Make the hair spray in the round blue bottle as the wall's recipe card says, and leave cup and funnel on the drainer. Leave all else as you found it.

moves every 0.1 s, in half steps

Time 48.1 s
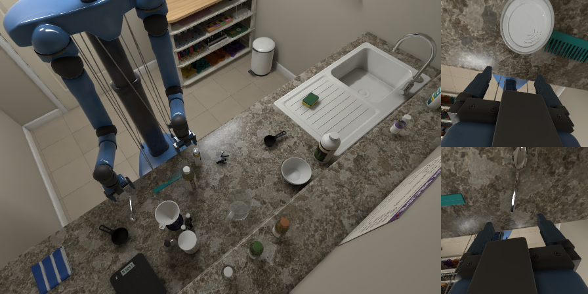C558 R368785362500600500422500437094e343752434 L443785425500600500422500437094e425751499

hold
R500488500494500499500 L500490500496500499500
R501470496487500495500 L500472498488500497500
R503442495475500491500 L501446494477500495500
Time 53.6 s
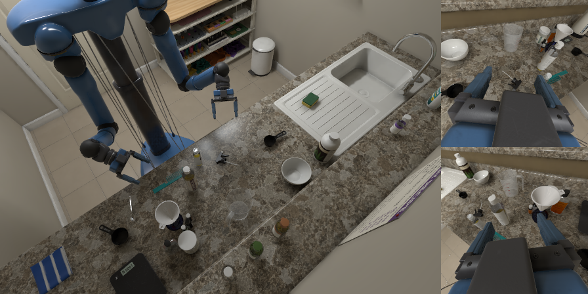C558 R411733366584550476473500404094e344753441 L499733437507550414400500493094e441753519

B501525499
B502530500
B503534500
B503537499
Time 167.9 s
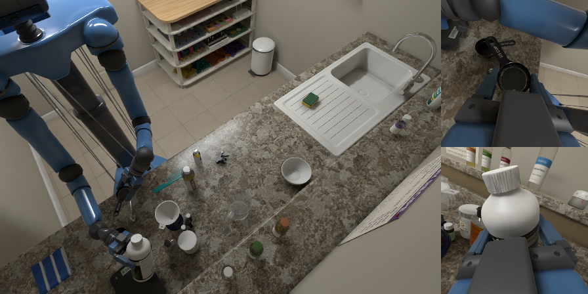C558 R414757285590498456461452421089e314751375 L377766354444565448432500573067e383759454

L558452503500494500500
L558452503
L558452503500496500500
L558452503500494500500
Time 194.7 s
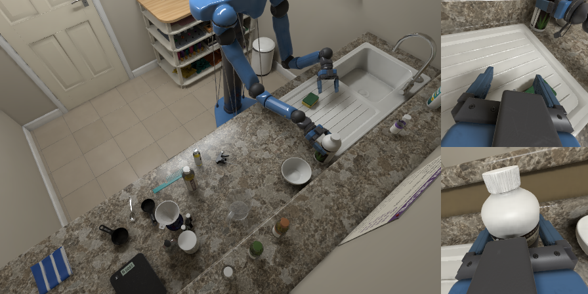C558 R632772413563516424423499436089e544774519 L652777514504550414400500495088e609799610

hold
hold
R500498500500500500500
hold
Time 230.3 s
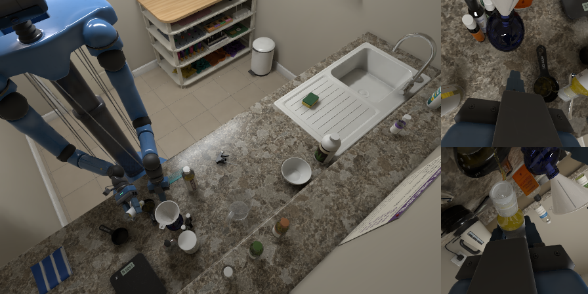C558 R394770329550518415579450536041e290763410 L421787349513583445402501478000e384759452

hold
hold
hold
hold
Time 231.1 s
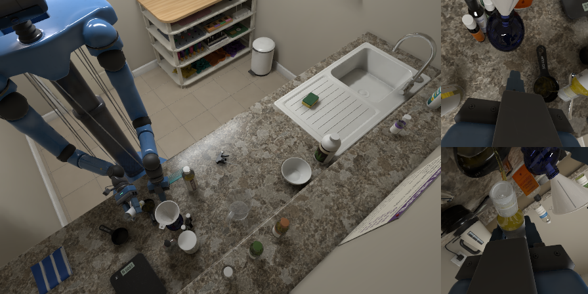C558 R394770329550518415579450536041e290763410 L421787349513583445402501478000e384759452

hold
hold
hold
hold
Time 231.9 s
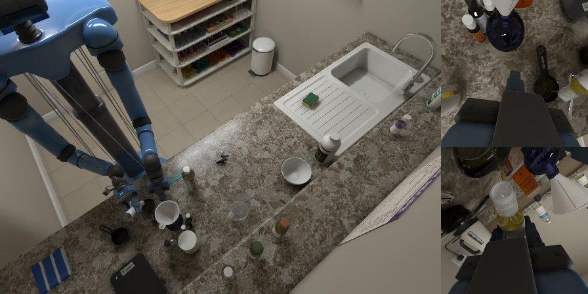C558 R394770329550518415579450536041e290763410 L421787349513583445402501478000e384759452

hold
hold
hold
hold
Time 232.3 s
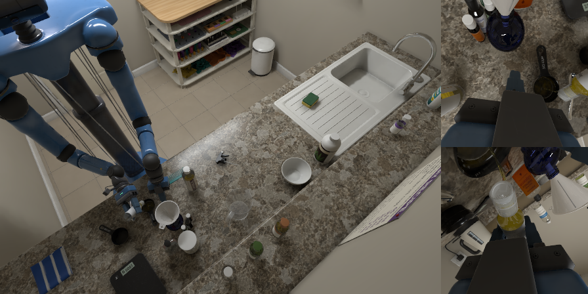C558 R394770329550518415579450536041e290763410 L421787349513583445402501478000e384759452

hold
hold
hold
hold
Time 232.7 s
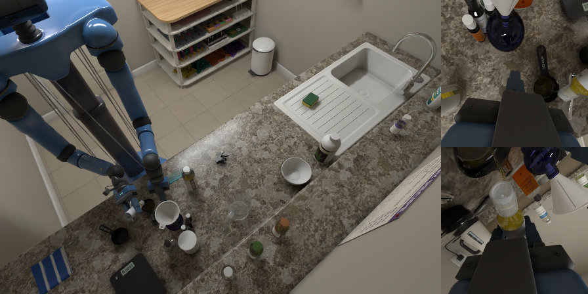C558 R394770329550518415579450536041e290763410 L421787349513583445402501478000e384759452

hold
hold
hold
hold
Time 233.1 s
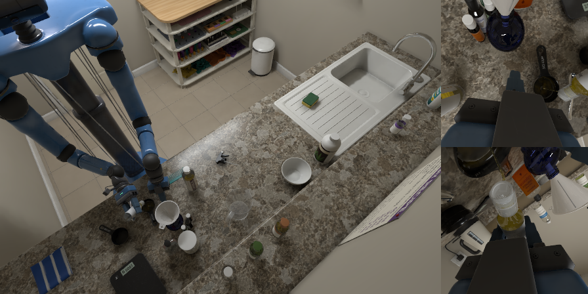C558 R394770329550518415579450536041e290763410 L421787349513583445402501478000e384759452

hold
R500498500500500500509
hold
hold
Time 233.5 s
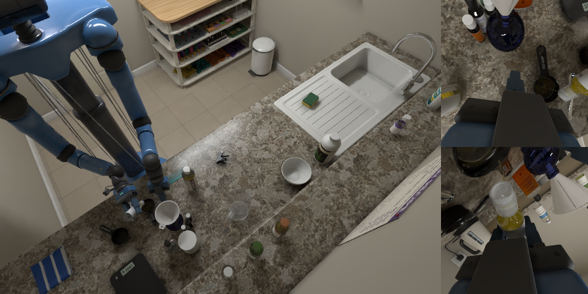C558 R394770329550518415579450536041e290763410 L421787349513583445402501478000e384759452

hold
hold
hold
hold
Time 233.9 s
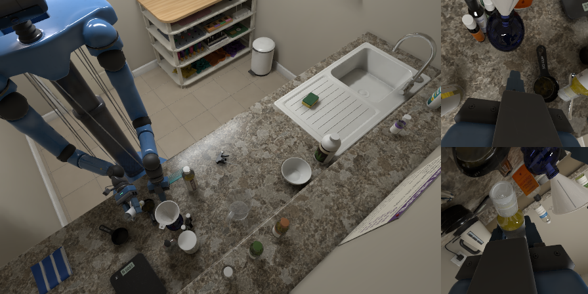C558 R394770329550518415579450536041e290763410 L421787349513583445402501478000e384759452

hold
hold
hold
hold
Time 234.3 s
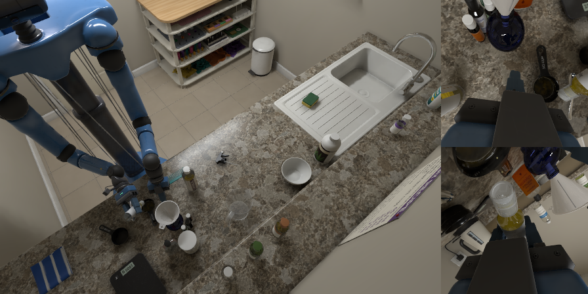C558 R394770329550518415579450536041e290763410 L421787349513583445402501478000e384759452

hold
hold
hold
hold
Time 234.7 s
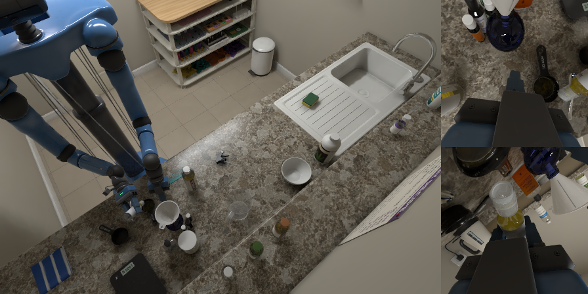C558 R394770329550518415579450536041e290763410 L421787349513583445402501478000e384759452

hold
hold
hold
hold
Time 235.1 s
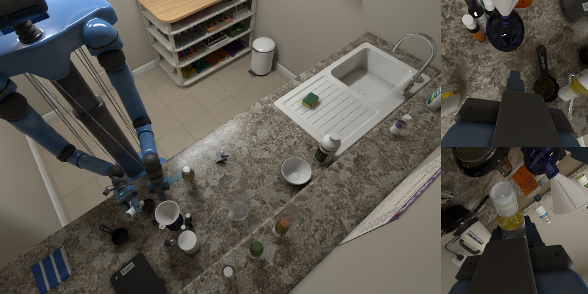C558 R394770329550518415579450536041e290763410 L421787349513583445402501478000e384759452

hold
hold
hold
hold
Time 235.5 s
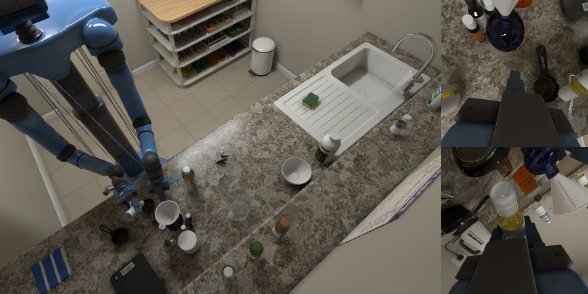C558 R394770329550518415579450536041e290763410 L421787349513583445402501478000e384759452

hold
hold
hold
hold
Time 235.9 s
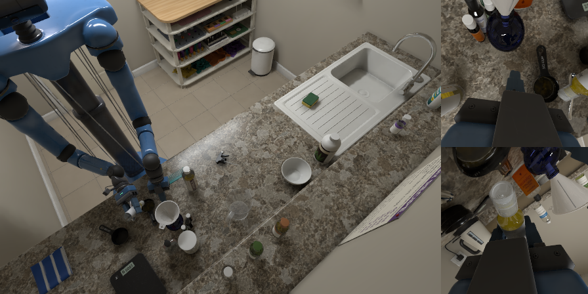C558 R394770329550518415579450536041e290763410 L421787349513583445402501478000e384759452

hold
hold
hold
hold
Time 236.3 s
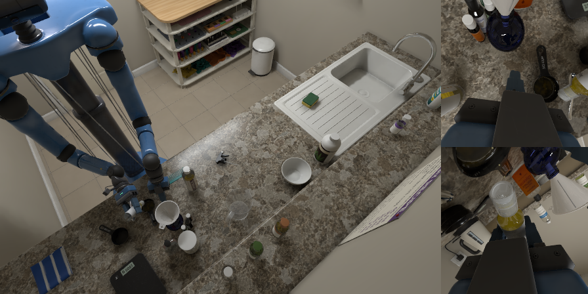C558 R394770329550518415579450536041e290763410 L421787349513583445402501478000e384759452

hold
hold
hold
hold
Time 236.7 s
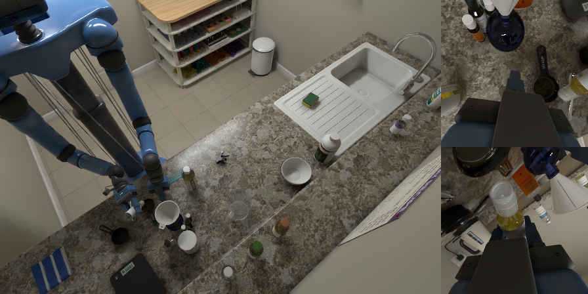C558 R394770329550518415579450536041e290763410 L421787349513583445402501478000e384759452

hold
hold
hold
hold
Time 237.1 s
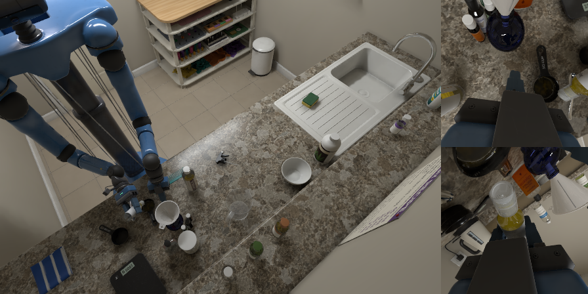C558 R394770329550518415579450536041e290763410 L421787349513583445402501478000e384759452

hold
hold
hold
R499500502500502500507
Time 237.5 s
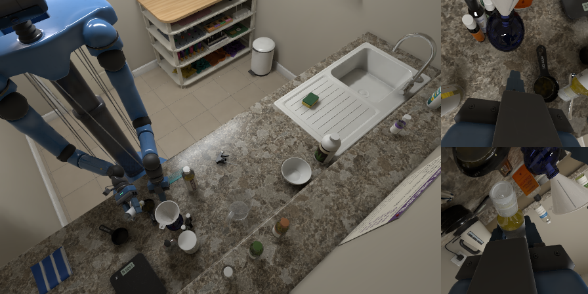C558 R394770329550518415579450536041e290763410 L421787349513583445402501478000e384759452

hold
hold
hold
hold
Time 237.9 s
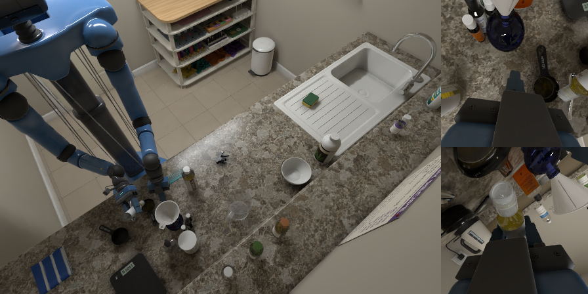C558 R394770329550518415579450536041e291763410 L421787349513583445402501478000e384759452

hold
hold
hold
hold
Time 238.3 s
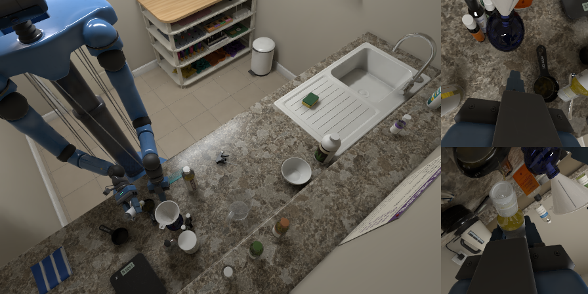C558 R394770329550518415579450536041e291763410 L421787349513583445402501478000e384759452

hold
hold
hold
hold
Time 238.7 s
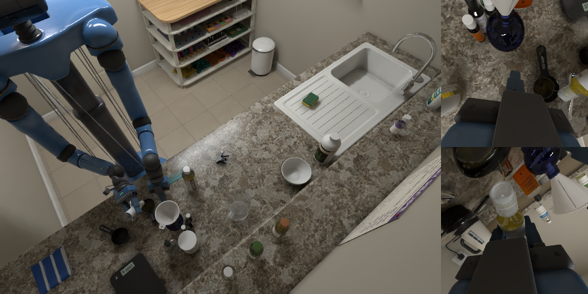C558 R394770329550518415579450536041e291763410 L421787349513583445402501478000e384759452

hold
hold
hold
hold
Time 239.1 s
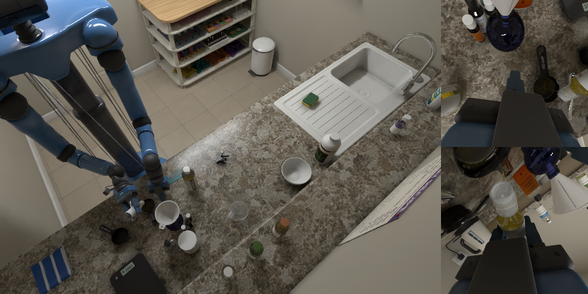C558 R394770329550518415579450536041e291763410 L421787349513583445402501478000e384759452

hold
hold
hold
hold
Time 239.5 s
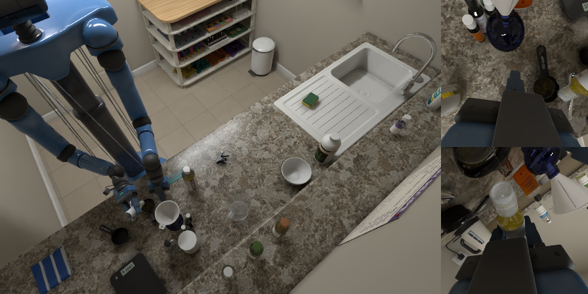C558 R394770329550518415579450536041e291763410 L421787349513583445402501478000e384759452

hold
R500498500500500500509
hold
hold
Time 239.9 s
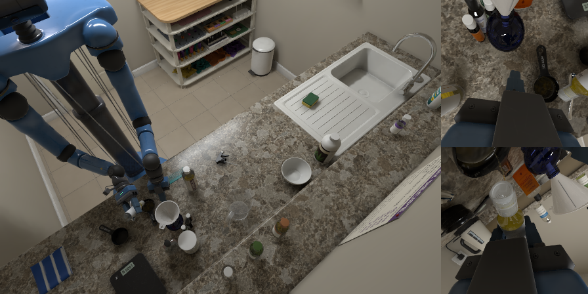C558 R394770329550518415579450536041e291763410 L421787349513583445402501478000e384759452

hold
hold
hold
hold
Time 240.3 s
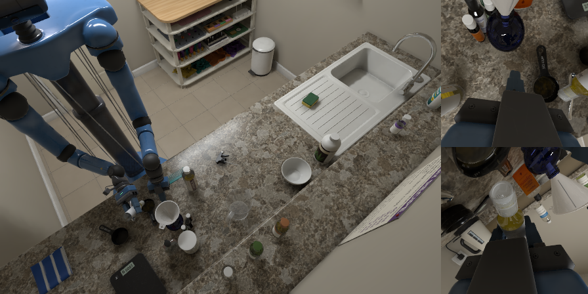C558 R394770329550518415579450536041e291763410 L421787349513583445402501478000e384759452

hold
hold
hold
hold
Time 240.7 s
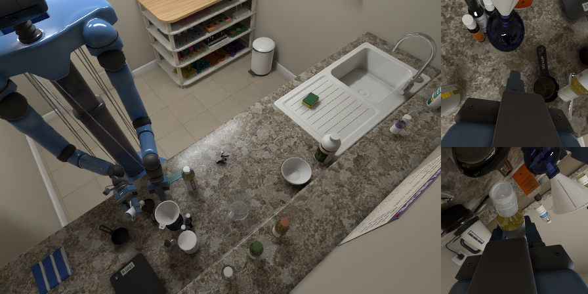C558 R394770329550518415579450536041e291763410 L421787349513583445402501478000e384759452

hold
hold
hold
hold
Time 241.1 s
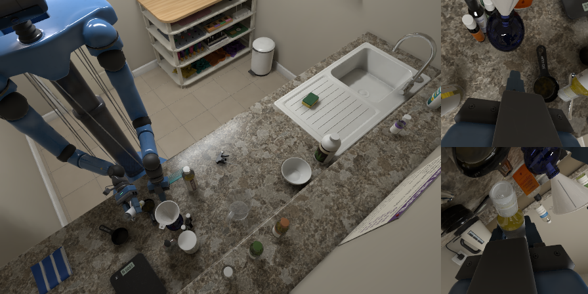C558 R394770329550518415579450536041e291763410 L421787349513583445402501478000e384759452

hold
hold
hold
hold
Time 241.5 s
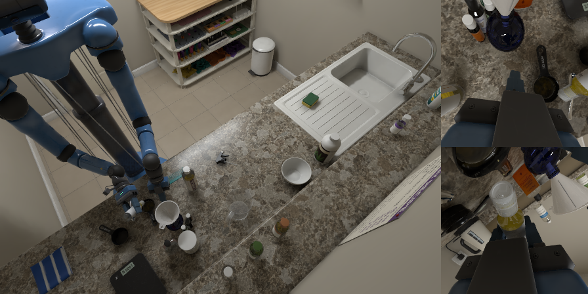C558 R394770329550518415579450536041e291763410 L421787349513583445402501478000e384759452

hold
hold
hold
hold
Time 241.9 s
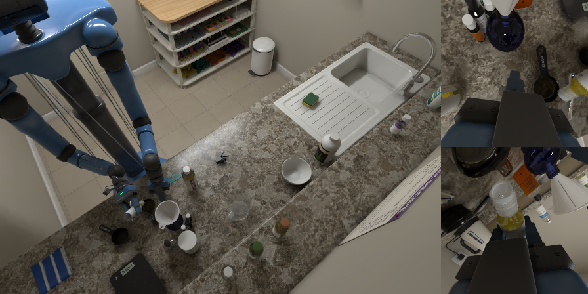C558 R394770329550518415579450536041e291763410 L421787349513583445402501478000e384759452

hold
hold
hold
hold
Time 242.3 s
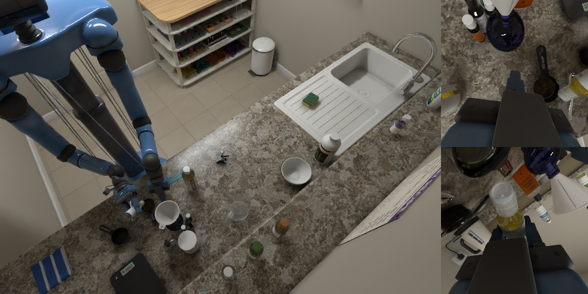C558 R394770329550518415579450536041e291763410 L421787349513583445402501478000e384759452

hold
hold
hold
hold
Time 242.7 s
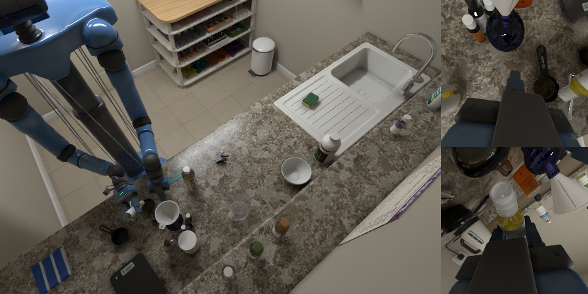C558 R394770329550518415579450536041e291763410 L421787349513583445402501478000e384759452

hold
hold
hold
hold
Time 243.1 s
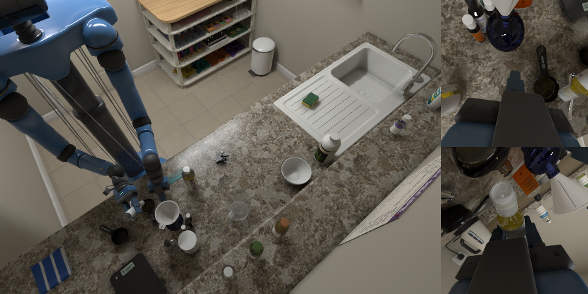C558 R394770329550518415579450536041e291763410 L421787349513583445402501478000e384759452

hold
hold
hold
hold
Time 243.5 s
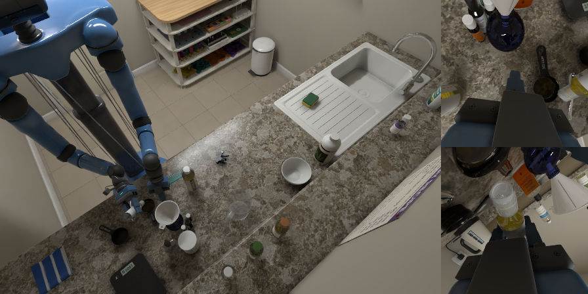C558 R394770329550518415579450536041e291763410 L421787349513583445402501478000e384759452

R496504499504500491500
R488510496511502478500
R480518493519506467500
R476524492526508457500
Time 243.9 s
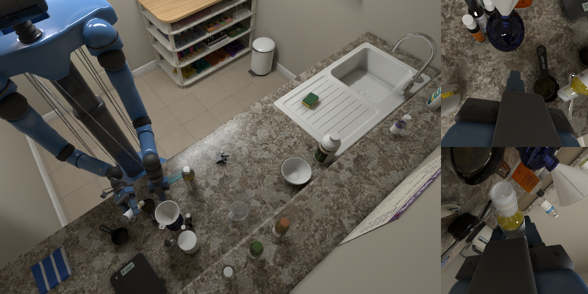C558 R391773328551517415568432527041e289763410 L421787349513583445402501478000e384759452

R476528492528510451500
R479530495530510450500
R482528497530510450500
R483524500530510453500
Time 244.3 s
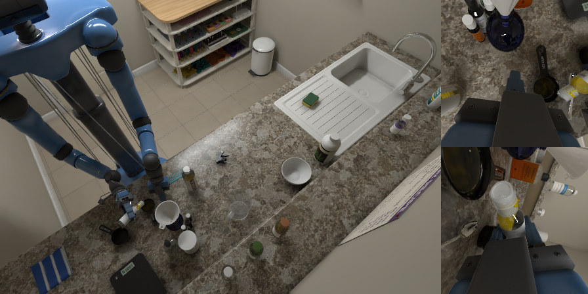C558 R386780327551517415539408505041e285763412 L421787349513583445402501478000e384759452

R489510502530510453500
R492494504530510450500
R497490508530510450500
R500494510528510451500
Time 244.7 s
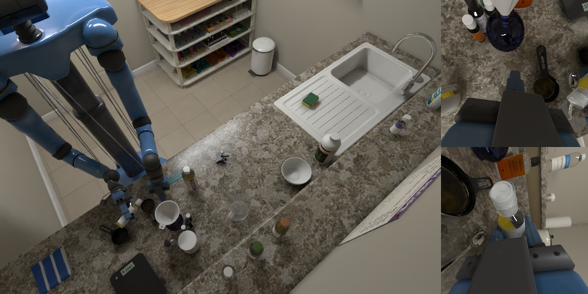C558 R385779328551517416501402481041e284763413 L421787349513583445402501478000e384759452

R504496511528510451500
R507498510529510454500
R507498510523508462500
R507498508515504473500
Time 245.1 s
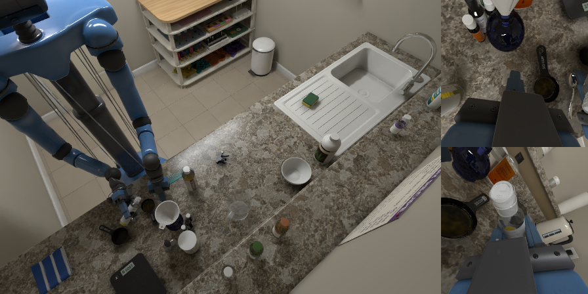C558 R386779330551517415470412464041e284763413 L421787349513583445402501478000e384759452

R502498504507502488500
hold
hold
R500500500500500500500
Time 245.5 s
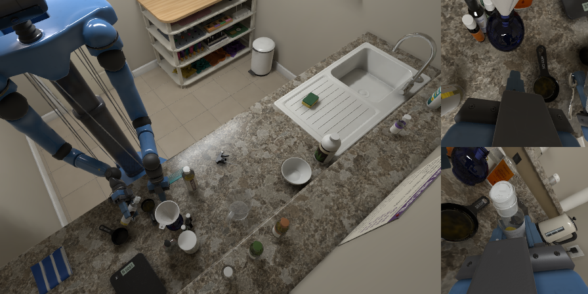C558 R386779331551517415467413463041e284763413 L421787349513583445402501478000e384759452

hold
hold
hold
hold
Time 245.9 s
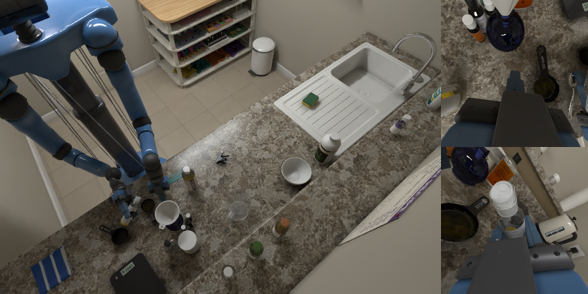C558 R386779331551517415467413463041e284763413 L421787349513583445402501478000e384759452

hold
hold
hold
hold
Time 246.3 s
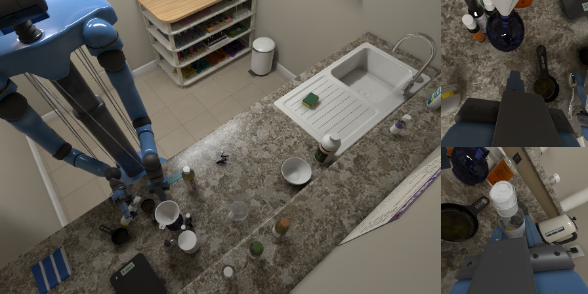C558 R386779331551517415467413463041e284763413 L421787349513583445402501478000e384759452

R498502499497498508500
R497506498491498516500
R493510492484496528500
R493514490479492539500
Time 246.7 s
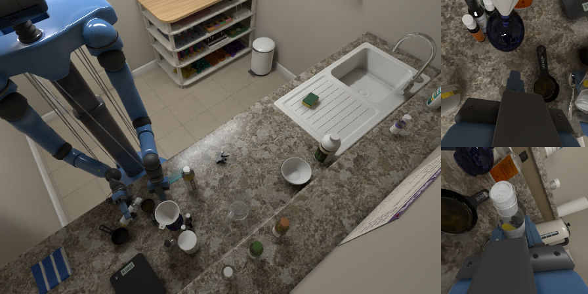C558 R385781329550518415483406470041e284763413 L421787349513583445402501478000e384759452

R496510489475490544500
R496504492474492543500
R499500494474492543500
R502498494475490544500
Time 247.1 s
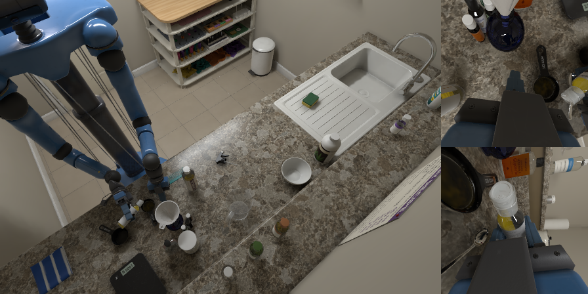C558 R385782328550518415517402489041e284763413 L421787349513583445402501478000e384759452

R506490495475490544500
R510484497474492543500
R512478501474492543500
R513472502474490543500
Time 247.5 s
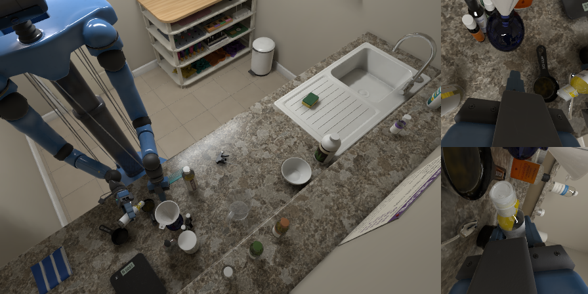C558 R387778327550517415548413510041e286763412 L421787349513583445402501478000e384759452

R516470505475490544500
R520472507474490545500
R521474508474492543500
R521478508476492539500
